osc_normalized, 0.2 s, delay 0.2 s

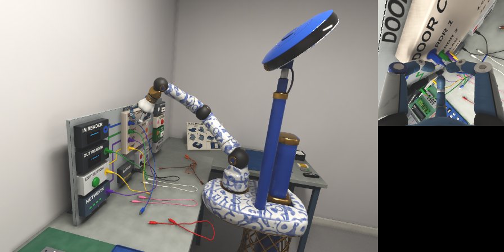R 635 67 403, 55 -6 -83, -83 -4 -55, 25, tips 0 -22 134, 17 10 132, -17 10 132. Base. Camera 136 1055 663, 19 -95 -24, -97 -22 8

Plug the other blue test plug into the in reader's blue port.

[-0.242, 0.106, -0.217, 0.020, 0.007, 0.265, 0.68, 0.000, 0.000, 0.000, 0.000, 0.000, 0.000, 0.000, 0.000, 0.000, 0.000, 0.000, 0.000]
